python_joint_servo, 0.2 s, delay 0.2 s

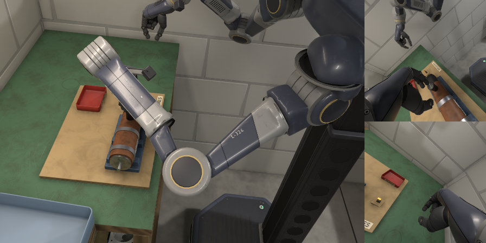R joints 63 47 -58 115 36 -93 22, 483 -288 1055, 6 0 -100, 100 -6 6, 6, tips 15 32 125, 16 62 125, 6 44 75, -10 40 66, -21 39 59. L joints 26 68 -59 75 90 -90 -54, 502 55 1055, -1 0 -100, 12 99 0, 35, tips 15 -21 124, 24 -72 125, 6 -72 125, -10 -40 66, -22 -39 60. Torso joints 646. Base. Camera 338 762 1685, 1 -72 -70, -99 -8 8
right.servo_j([1.105, 0.825, -1.016, 2.012, 0.626, -1.624, 0.386])
right.gripper.move(0.006)
right.move_thumb(0.015, 0.032, 0.125)
right.move_index(0.016, 0.062, 0.125)
right.move_middle(0.006, 0.044, 0.075)
right.move_ring(-0.010, 0.040, 0.066)
right.move_little(-0.021, 0.039, 0.059)
left.servo_j([0.457, 1.187, -1.038, 1.315, 1.576, -1.578, -0.934])
left.gripper.move(0.035)
left.move_thumb(0.015, -0.021, 0.124)
left.move_index(0.024, -0.072, 0.125)
left.move_middle(0.006, -0.072, 0.125)
left.move_ring(-0.010, -0.040, 0.066)
left.move_little(-0.022, -0.039, 0.060)
torso.move(0.646)
base.move(0.000, 0.000, 0.000)

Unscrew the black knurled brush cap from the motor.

right.move_little(-0.021, 0.039, 0.060)
left.servo_j([0.297, 1.231, -1.036, 1.115, 1.638, -1.673, -1.228])
left.move_ring(-0.010, -0.041, 0.066)
left.move_little(-0.021, -0.039, 0.059)
